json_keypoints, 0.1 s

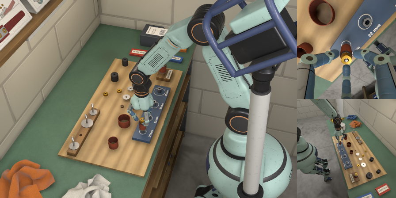R 374 -35 110, -1 0 -100, -99 -11 1, 34, tips 0 -25 146, 21 12 146, -21 12 146. Base. Camera 47 1005 1268, 20 -69 -69, -96 -28 0
{"arm": {"points": [375.4, -34.6, 230.3, 400.5, -31.9, 110.0, 347.2, -37.8, 110.7], "thumb": [0.0, -25.5, 146.2], "index": [21.2, 12.2, 146.1], "middle": [-21.3, 12.2, 146.3]}, "base": [0.0, 0.0, 0.000]}

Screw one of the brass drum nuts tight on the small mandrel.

{"arm": {"points": [375.5, -34.3, 230.3, 399.7, -26.5, 109.9, 348.3, -43.3, 110.6], "thumb": [0.0, -25.7, 146.1], "index": [22.1, 12.3, 145.9], "middle": [-22.1, 12.5, 146.1]}}
